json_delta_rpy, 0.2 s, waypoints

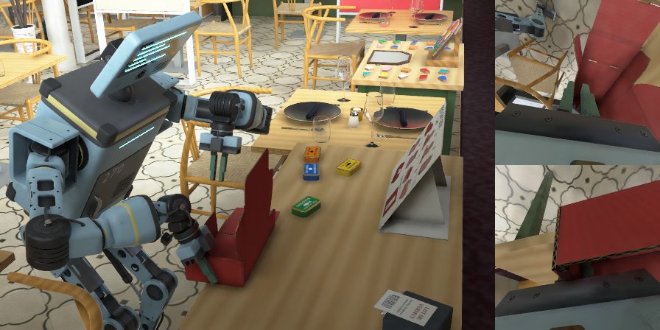R 531 -213 801, 46 7 -89, -15 99 0, 9. L 415 34 950, 1 -34 -94, 99 16 -5, 14. Base. Camera 1196 -1307 1692, -41 81 -42, 90 44 -4

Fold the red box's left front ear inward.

{"right": {"position": {"x": 0.2, "y": -0.2, "z": -0.9}, "rotation": {"roll": 0.0, "pitch": -0.1, "yaw": 0.1}, "grip": 0.00}, "left": {"position": {"x": -36.4, "y": -12.3, "z": -41.5}, "rotation": {"roll": 8.4, "pitch": 2.0, "yaw": -0.4}, "grip": 0.28}, "base": {"forward": 0.0, "left": 0.1, "turn_left": 0.0}}
